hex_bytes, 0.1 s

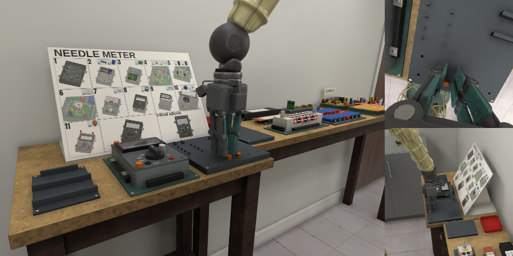R 80 190 556, 0 100 0, 84 0 54, 20. Camera 219, 0 26 97, 100 -2 0

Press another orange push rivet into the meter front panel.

805802819800800800D35
